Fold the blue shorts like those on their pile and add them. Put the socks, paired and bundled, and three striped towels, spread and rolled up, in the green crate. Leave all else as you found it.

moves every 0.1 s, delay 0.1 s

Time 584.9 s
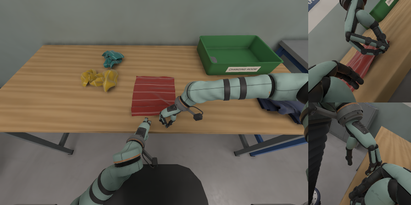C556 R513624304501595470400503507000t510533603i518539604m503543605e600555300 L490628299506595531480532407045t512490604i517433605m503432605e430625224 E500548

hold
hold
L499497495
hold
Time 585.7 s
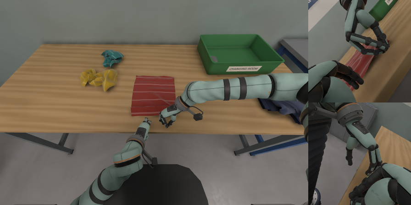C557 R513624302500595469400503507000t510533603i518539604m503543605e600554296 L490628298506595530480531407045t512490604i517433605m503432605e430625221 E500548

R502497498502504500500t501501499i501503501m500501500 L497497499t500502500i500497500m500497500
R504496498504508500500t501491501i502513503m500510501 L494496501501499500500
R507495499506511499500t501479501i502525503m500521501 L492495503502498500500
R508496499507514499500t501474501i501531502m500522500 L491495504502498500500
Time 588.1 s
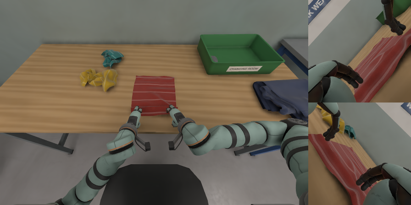C557 R518623311492594532473467590050t513508604i518571605m503571605e603589279 L481625312504591541491541409049t512491604i517430605m503429605e426625227 E500548

R496505514506511502500e485515499 L500502513501500499500
R496507517504507501500 L500503517
R497506516502503501500 L500503516
R499504512 L500503512
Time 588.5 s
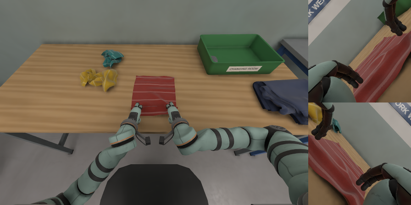C557 R516626318495591542489458590050t513508604i518571605m503571605e596596278 L481626318505591542491542410049t512491604i517430605m503429605e426625232 E500548

R500501505500500500500 L500501506
R500499500
hold
hold
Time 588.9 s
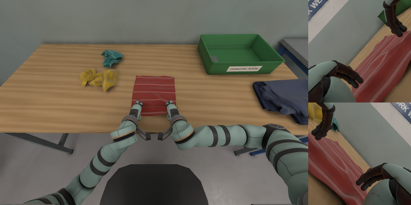C557 R516627321495591542490458590050t513508604i518571605m503571605e595596279 L481627321505591542491542410049t512491604i517430605m503429605e426625234 E500548

hold
hold
R499500502
R498500504
R498500506
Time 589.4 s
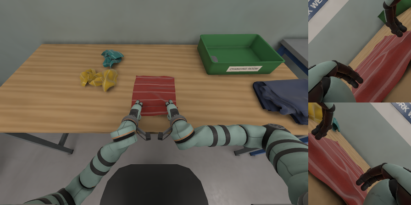C557 R516628322495591542490458590050t513508604i518571605m503571605e595596279 L481627321505591542491542410049t512491604i517430605m503429605e426625234 E500548

R499499508
R499499509
R499499509500499500500e500492508
R499498509500498500500e501490508
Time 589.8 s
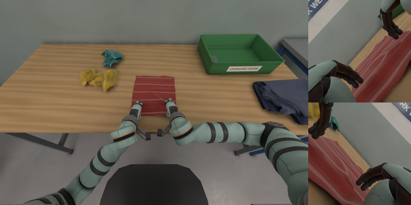C557 R516628326495591542490458590050t513508604i518571605m503571605e595595281 L481627321505591542491542410049t512491604i517430605m503429605e426625234 E500548

R499498509e501492507
R498498508500497500500
R497497508500496500500
R496494506501496500500
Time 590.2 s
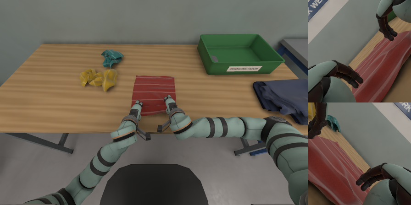C557 R515628330494591542487458590050t513508604i518571605m503571605e595591284 L481627321505591542491542410049t512491604i517430605m503429605e426625234 E500548

R494492502501495500500
R494491500500495500500
R494491500500496500500
R495493500500497500500
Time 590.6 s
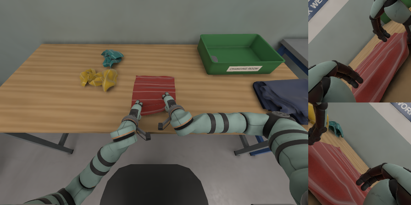C557 R513625332491591542481458588050t513508604i518571605m503571605e595587286 L481627321505591542491542410049t512491604i517430605m503429605e426625234 E500548

R496495500500498500500
R498496500
hold
hold
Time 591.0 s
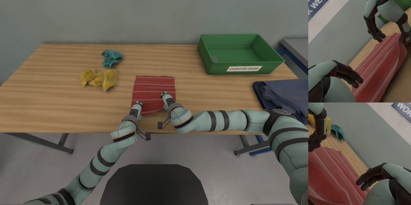C557 R511623332490591541478458588050t513508604i518571605m503571605e595586287 L481627321505591542491542410049t512491604i517430605m503429605e426625234 E500548

hold
R500499498t500505500i500494500m500495500
R500500497
R500500496t500505500m500495500
R501500496t500504500i500495500m500495500
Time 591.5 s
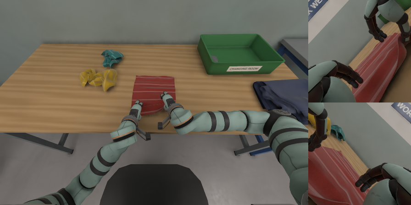C557 R511624331490591541478458588042t513512604i518566605m503567605e595586287 L481627321505591542491542410049t512491604i517430605m503429605e426625234 E500548

R501500496t500504500i500495500m500495500
R500501497t500504500m500495500
R500501497t500504500i500496500m500495500
R501500496t500504500i500496500m500495500
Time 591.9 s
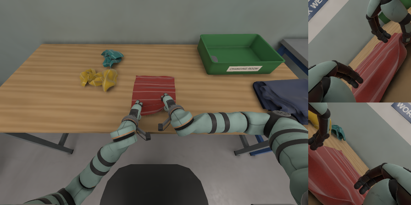C557 R511625330490591541478457588033t513516604i518561605m503561605e595587286 L481627321505591542491542410049t512491604i517430605m503429605e426625234 E500548

R501500496t500504500i500496500m500495500
R500500497t500504500i500496500m500495500
R500500497t500504500i500496500m500495500e501497501
R501500496t500504500i500496500m500495500
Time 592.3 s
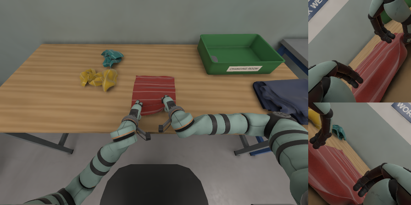C557 R512625329490591541478458588023t513520604i518556605m503555605e596588286 L481627321505591542491542410049t512491604i517430605m503429605e426625234 E500548

R501500497t500504500i500496500m500495500
R501500497t500504500i500496500m500495500
R501500497t500504500i500496500m500495500
R500500497t500505500i500496500m500495500
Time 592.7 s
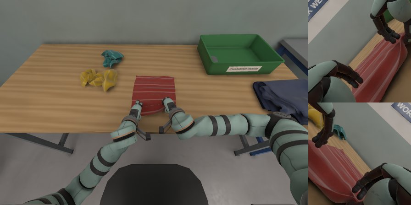C557 R512626328490591541478458588014t513525605i518552605m503549605e596588285 L481628321505591542491542410049t512491604i517430605m503429605e426625234 E500548

R500500497t500505500i500495500m500495500
R500500496t500505500i500495500m500495500
R501500497t500505500i500495500m500494500
Rt500505500i500495500m500494500
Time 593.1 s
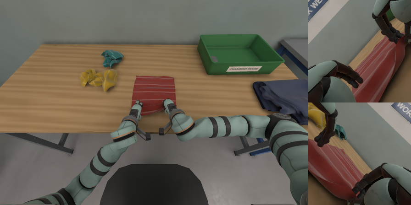C557 R512627327490591541478458588003t513530605i518546605m503544606e596588285 L481628321505591542491542410049t512491604i517430605m503429605e426625234 E500548

Rt499505500i500495500m500495500
Rt499507499i500494498
Rt499509499i500494498
Rt500511497i499494498m501495497
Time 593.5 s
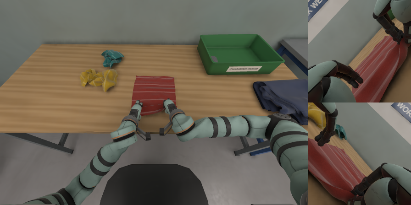C557 R513627327490591541478458588000t513530606i518543606m503541607e597588285 L481628321505591542491542410049t512491604i517430605m503429605e426625234 E500548

Rt501518494i498491497m501492496
Rt502524491i498487495m502491495
hold
hold
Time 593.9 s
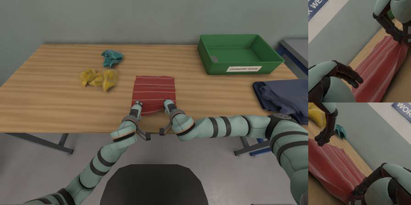C557 R513627327490591541478458588000t512531606i516541605m505541607e597588285 L481628321505591542491542410049t512491604i517430605m503429605e426625234 E500548

R499498499
hold
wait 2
R500497498
R501495498500499501500
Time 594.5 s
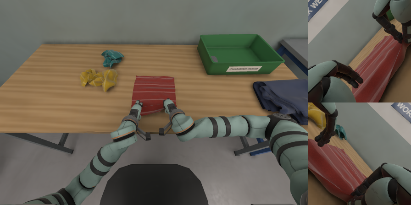C557 R512627327490591541478458588000t512530606i515541605m507540607e596588285 L481628321505591542491542410049t512491604i517430605m503429605e426625234 E500548

R502492498
R502491497
R501492497
R501494498
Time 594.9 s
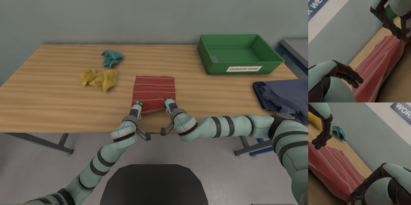C557 R513624326489591541478457588000t512530606i515541605m507540607e598587284 L481628321505591542491542410049t512491604i517430605m503429605e426625234 E500548

hold
hold
hold
L502498499500501500500
L506499499500502500500
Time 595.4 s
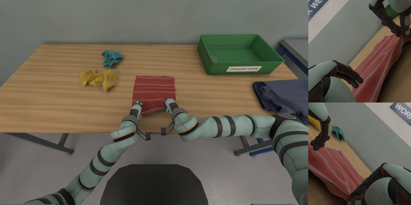C557 R514623326489590541478457588000t512530606i515541605m507540607e598587284 L481628321505591542491542410049t512491604i517430605m503429605e426625234 E500548

L509499500500503501500
L511498500500504500500
L512498500501505500500
L512499501501505500500e497499511
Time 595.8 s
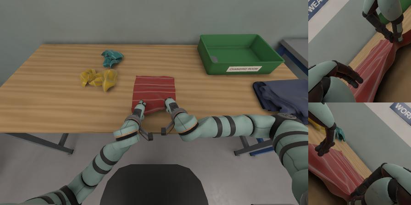C557 R514623326489590541478457588000t512530606i515541605m507540607e598587284 L485628322506591542487542410049t512491604i517430605m503429605e427625236 E500548

L511499502500506500500
L510499503500507500500
L508499506500506500500
L506499508500504500500
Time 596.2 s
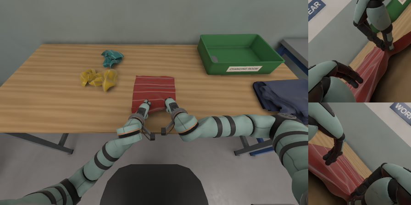C557 R514623326489590541478457588000t512530606i515541605m507540607e598587284 L490628323510590541478543412049t512491604i517430605m503429605e426624240 E500548

L504499510500503500500
L502498511
L500498511
L499498510500499499500
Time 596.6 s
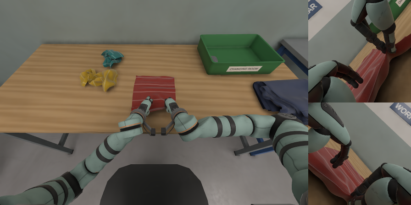C557 R514623326489590541478457588000t512530606i515541605m507540607e598587284 L492628328511591541475542413049t512491604i517430605m503429605e426623246 E500548

L494499506500497500500
L490498502500496500500
L488498500500497500500
L487498500500497500500
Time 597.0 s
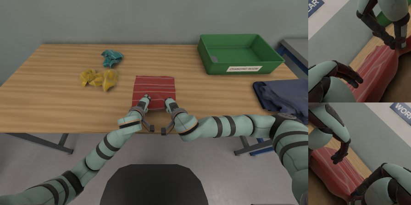C557 R513623326489590541478457588000t512530606i515541605m507540607e598587284 L489628331510591541478542412049t512491604i517430605m503429605e426623247 E500548

L488497500500496500500
L489495499501496500500
L492494499501497500500
L495495499500498500500e498499502
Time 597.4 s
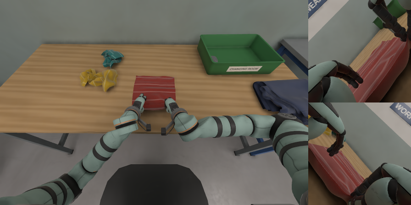C557 R514623326489590541478457588000t512530606i515541605m507540607e598587284 L484626331508590542483543411049t512491604i517430605m503429605e425623245 E500548

L497497499
hold
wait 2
L500499498t500494500i500505500m500505500
L500499497
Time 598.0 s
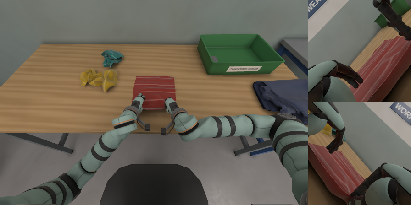C557 R514623326489590541478457588000t512530606i515541605m507540607e598587284 L483626331507591542484542411049t512491604i517430605m503429605e425623245 E500548

L499499497i500505500m500505500
L499499497t500496500i500505500m500505500
L500499497t500496500i500505500m500505500
L500499497i500505500m500505500
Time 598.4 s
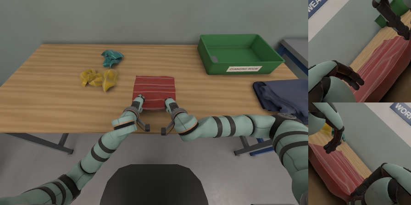C557 R514623326489590541478457588000t512530606i515541605m507540607e598587284 L483626330507591542484542411038t512486604i517436605m503435605e424623244 E500548

L499499496t500497500i500504500m500505500
L499500496t500497500i500504500m500505500
L499500497t500497500i501504500m500505500
L499499497t500496500i501504500m500505500
